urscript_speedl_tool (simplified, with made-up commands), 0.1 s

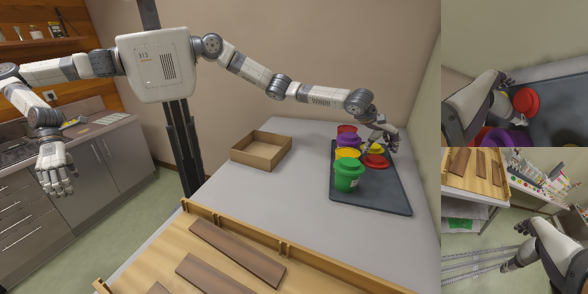R -534 348 514, 0 100 -1, 38 0 -92, 91, tips 15 -6 125, 21 100 126, 4 99 126, -13 100 122, -28 99 105. L 554 447 657, 0 100 0, -100 0 5, 91, tips 15 6 125, 21 -99 126, 4 -100 126, -13 -100 121, -27 -97 106. Base. Camera 512, -6 48 88, 99 13 0

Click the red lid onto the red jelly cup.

right: speedl(in_tool([0.000, 0.000, 0.000, 0.00, 0.00, 0.00]), a=5)
right: rq_move(16)
right: set_thumb([0.000, 0.000, 0.000])
right: set_index([0.000, 0.000, 0.000])
right: set_middle([0.000, 0.000, 0.000])
right: set_ring([0.000, 0.000, 0.000])
right: set_little([0.000, 0.000, 0.000])
left: speedl(in_tool([-0.006, -0.008, 0.081, 0.00, 0.00, 0.00]), a=5)
left: rq_move(70)
left: set_thumb([0.000, 0.000, 0.000])
left: set_index([0.000, 0.000, 0.000])
left: set_middle([0.000, 0.000, 0.000])
left: set_ring([0.000, 0.000, 0.000])
left: set_little([0.000, 0.000, 0.000])
set_base([0.000, 0.000, 0.00])
